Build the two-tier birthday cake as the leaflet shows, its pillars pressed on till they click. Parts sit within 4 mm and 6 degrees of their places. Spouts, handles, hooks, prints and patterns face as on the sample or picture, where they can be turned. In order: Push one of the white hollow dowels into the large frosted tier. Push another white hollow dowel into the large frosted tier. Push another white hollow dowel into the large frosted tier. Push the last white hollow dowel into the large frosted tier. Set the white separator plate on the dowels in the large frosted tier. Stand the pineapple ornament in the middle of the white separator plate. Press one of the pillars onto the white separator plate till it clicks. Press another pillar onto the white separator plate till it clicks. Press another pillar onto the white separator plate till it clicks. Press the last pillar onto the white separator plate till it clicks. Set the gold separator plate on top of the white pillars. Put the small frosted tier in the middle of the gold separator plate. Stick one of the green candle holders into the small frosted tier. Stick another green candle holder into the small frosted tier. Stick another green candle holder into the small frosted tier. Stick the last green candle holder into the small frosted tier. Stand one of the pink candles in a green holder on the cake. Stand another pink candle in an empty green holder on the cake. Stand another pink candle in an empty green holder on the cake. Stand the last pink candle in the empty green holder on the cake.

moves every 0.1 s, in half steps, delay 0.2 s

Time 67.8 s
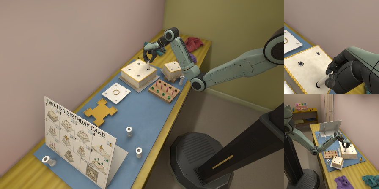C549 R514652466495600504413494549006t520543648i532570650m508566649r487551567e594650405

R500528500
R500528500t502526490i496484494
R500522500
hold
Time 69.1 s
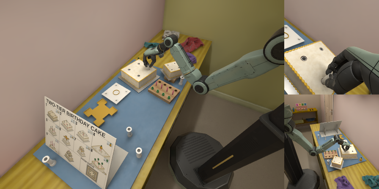C549 R514663466494600504413493549006t520543648i532570650m508566649r487551567e597653402

R500518500
hold
hold
R500502500
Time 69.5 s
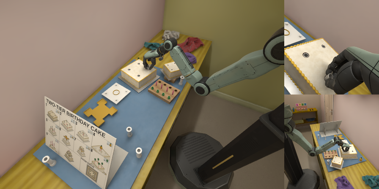C549 R515668466494600504413493549006t520543648i532570650m508566649r487551567e599654400

hold
Rt501520493i497487495m499490495
Rt500507498i499496499m500497499
Rt500499500i500501500m500501500
hold
Ri500501500m500501500
Rt500500499
Rt500498500i500503500m500503500
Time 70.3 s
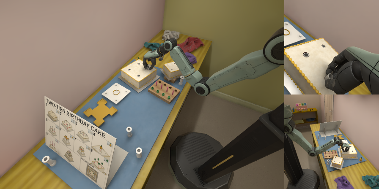C549 R515668466494600504413493549010t520541648i532572650m508568650r487551567e599655400

Rt500493500i499507499m500510499r500499503
Rt499490500i500510499m501514499r500497507
Rt499494501i499506500m500510500r500497508
Ri499501501m500503501r500499507
Rr500500505
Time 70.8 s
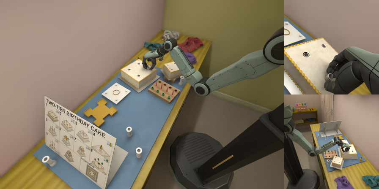C549 R515668466494600504413493549025t520534648i532579649m508577649r487550571e599655400

R500498500
R500484500r500500502
R500468500501500502500
R495468504504500505500
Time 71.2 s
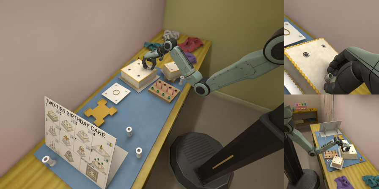C549 R515668466495600504413493549029t519532649i531580650m508580650r487548579e599655400

R491478505505500509500
R488488507507500512500
R486494507507500514500
R486496507507498514500
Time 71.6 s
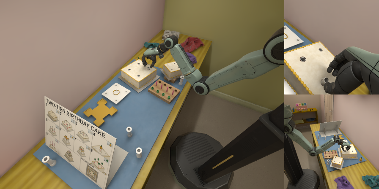C549 R513662466491599506414489549029t519532649i531580650m508580650r487548579e598654401

R489500506507500512500
R493512505503500509500
R494522502502500506500
R496530501
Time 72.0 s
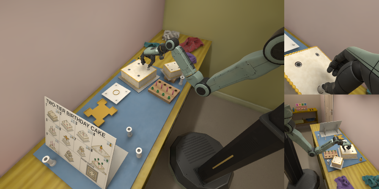C549 R510661468482598511415479548029t519532649i531580650m508580650r487548579e601656399

R497536499
R500532500t501499500
R500524500
hold
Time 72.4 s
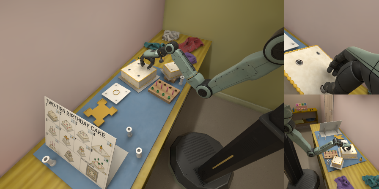C549 R509666468479597512416476548028t519533649i531580650m508580650r487548579e603657397

hold
Rt499497501
Rt499496501
R500506500
R502496499t499495501
R502482499
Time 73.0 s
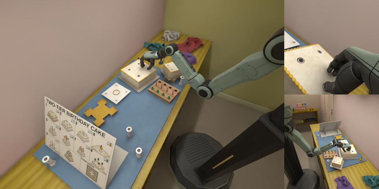C549 R509668468479597512416475548027t520534648i531580650m508580650r487548579e603657396

R500464500
R500452500
R500456500t500501500
R500468500t500502499
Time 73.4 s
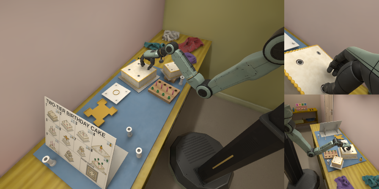C549 R509665468479597512416475548031t519530649i531580650m508580650r487548579e603657397

R500480500
R500488500
R500494500
hold
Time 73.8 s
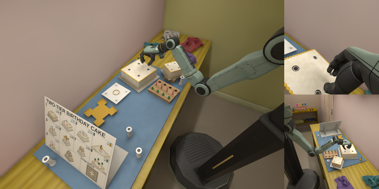C549 R509657468479597512416475548030t519532649i531580650m508580650r487548579e600655399

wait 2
Rt500499500i500503500m500499500
Rt500490502i499514502m499492495
Rt500475503i495529502m499478474
Rt500463500i494535499m499475455
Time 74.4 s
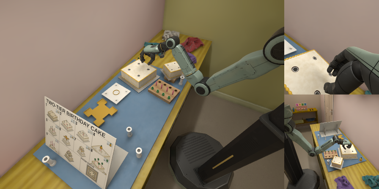C549 R509656468479597512416475548030t519532648i531581650m508580650r487548579e600655400

Rt501470498i492526497m499483455
Rt500480496i494516496m500496472
Ri495507498m502498489
Rm501500494
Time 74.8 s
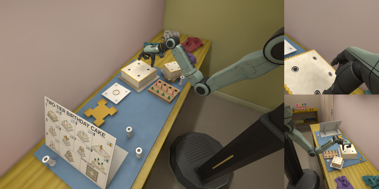C549 R509656468479597512416475548070t519496650i524618651m506553605r487548579e600655400

Rm501500495
R498496501t500506501i500495501
R494484496499498498500t500510501i500491501
R484472487498496494500t500512501i500489501
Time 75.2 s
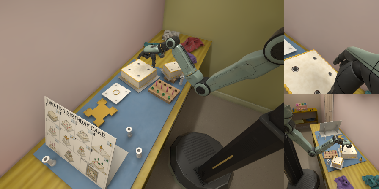C549 R509656468479597512416475548082t519487647i520625648m508552591r487548579e600655400

R464470471497494492500t500511500i500490500
R443476455497492492500t500510500i500490500
R429490441497494492500t500510500i500490500
R425504434496494495500t500509496i500489494
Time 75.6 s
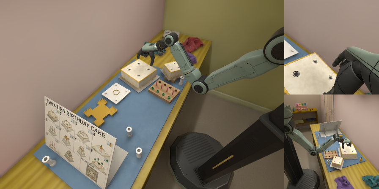C549 R505652465481598510414479546062t519501649i520612650m508552589r487548579e595652402

R423514435496494495500t501511489i501489489
R423522436499494496500t502510484i502491484
R425530436499494496500i500497492
R428538437499496496500t501504491i500498495
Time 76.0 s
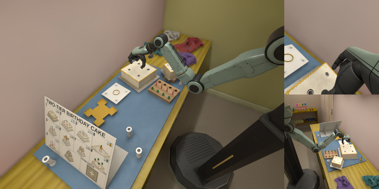C549 R491651453486599507411484542044t520512646i520598646m508552589r487548579e585648399

R429544439499496496500t500502496i500498497
R431550440497496497500
R433556446497496497500
R437560449499494496500
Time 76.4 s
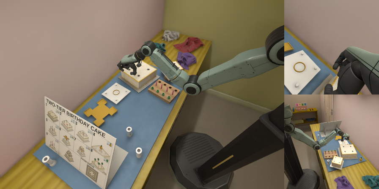C549 R473660437490599505408489539030t522522630i521591633m508552589r487548579e577645393

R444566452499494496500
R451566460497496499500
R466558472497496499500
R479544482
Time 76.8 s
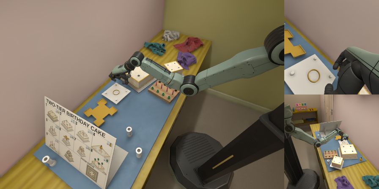C549 R461671426494600503407493536030t521522630i522590632m508552589r487548579e570641388

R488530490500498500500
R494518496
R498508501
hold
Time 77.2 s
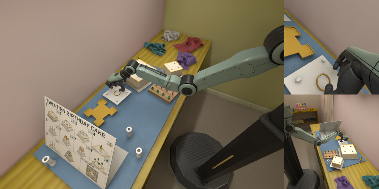C549 R453684420496600502406495533030t521522630i522590632m508552589r487548579e567639387

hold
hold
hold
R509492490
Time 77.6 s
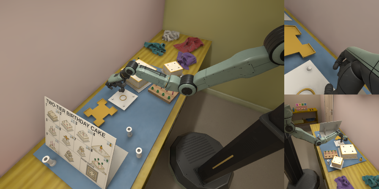C549 R453685420495600502406495533030t521522630i522590632m508552589r487548579e567639387

R520486480500498500500
R537490467
R546496458500498500500
R544504458
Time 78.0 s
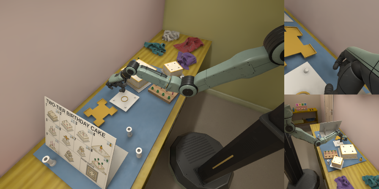C549 R455683418495600502406495532030t521522630i522590632m508552589r487548579e569641386

R534508466499498498500
R521510477
R512508487
hold
